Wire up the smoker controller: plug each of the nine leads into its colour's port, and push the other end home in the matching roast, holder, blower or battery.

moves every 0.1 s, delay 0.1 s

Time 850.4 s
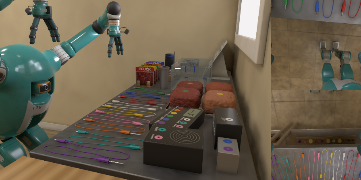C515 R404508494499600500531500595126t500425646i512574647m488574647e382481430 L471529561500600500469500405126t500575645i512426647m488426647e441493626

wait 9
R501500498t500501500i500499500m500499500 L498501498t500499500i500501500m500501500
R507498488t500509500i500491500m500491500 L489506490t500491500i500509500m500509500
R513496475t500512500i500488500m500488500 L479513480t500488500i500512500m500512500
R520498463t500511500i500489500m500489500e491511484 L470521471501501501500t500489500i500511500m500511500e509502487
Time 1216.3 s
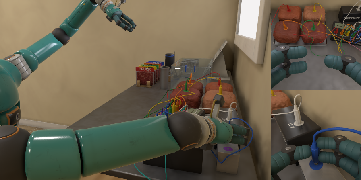C515 R563566388568532566570500428006t500487628i512509630m488510630e454544322 L496498511570566472462500407022t500520630i512480631m488481630e401506551

Rt500512492i500490494m500488493
Rt500514491i500489493m500486492
Rt500515490i500487493m500485491
Rt500518488i500485491m500482490
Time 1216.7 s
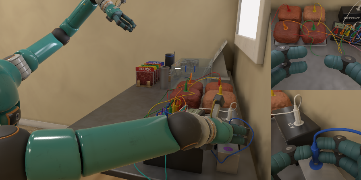C515 R563566388568533566570499428004t500488628i512508629m488510630e454544322 L496498511570566472462500407022t500520630i512480631m488481630e401506551

hold
Rt500518487
Rt500518487i500484490m500482489
hold
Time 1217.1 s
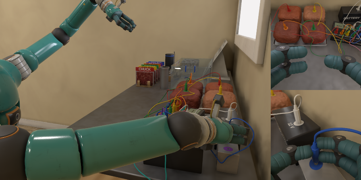C515 R563566388568533566570499428004t500488628i512508630m488510631e454544322 L496498511570566472462500407022t500520630i512480631m488481630e401506551

hold
R500505500500500501500
R500509500
R499514500499500501500
R499519500499500502500
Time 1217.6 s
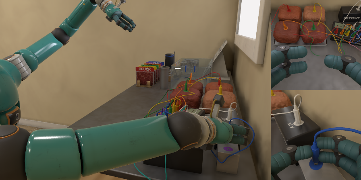C515 R563567388568532566570499428003t500488628i512508630m488510631e454544322 L495497511570566472462500407022t500520630i512480631m488481630e401506551

R499522499499499503500
R498521499499499503500
R498522499498500503500
R498525499
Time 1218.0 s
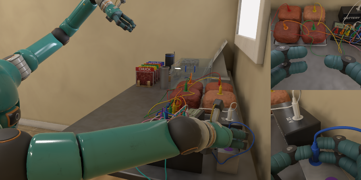C515 R563570388568534566570499428003t500488628i512508630m488510631e454545323 L495498511570566472462500407022t500520630i512480631m488481630e401506551

R498526498
R498525498
R498519499499499503500
R499513499500499502500
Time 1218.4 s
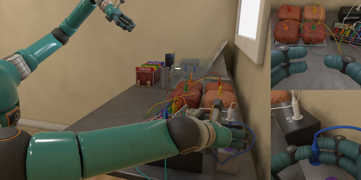C515 R563570388568534565569498428003t500488628i512508630m488510631e455545323 L495498512570566472462500407022t500520630i512480631m488481630e401506552

R500506500501500500500
R500500500502500499500
R500499500
hold
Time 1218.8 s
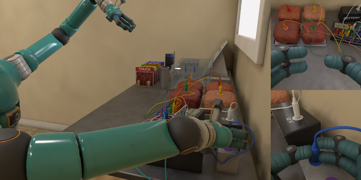C515 R563569388568533566570499428003t500488628i512507630m488510631e454545322 L496498511570566472462500407022t500520630i512480631m488481630e401506551

hold
Rt500516489i500486491m500483490
Rt500508495i500495496m500492495
Rt500498501i500506500m500503499
Rt500494502i500509501m500507500
Rt500493502i500510500m500507500
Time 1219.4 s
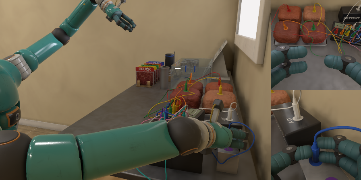C515 R563569388568533566570499428005t500488628i512509630m488511631e454546322 L496498511570566472462500407022t500520630i512480631m488481630e401506551

Rt500493501m500506500
Rt500497500i500503500m500502500
Rt500499500
Rt500501500i500499500
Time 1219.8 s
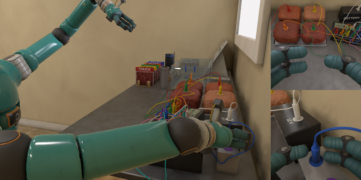C515 R563569388568533566570499429020t500481629i512518630m488518630e454546322 L496498511570566472462500407022t500520630i512480631m488481630e401506551

hold
Rt500501500
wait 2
R494498494t500498500i500502500m500502500
R487493488
R481483481
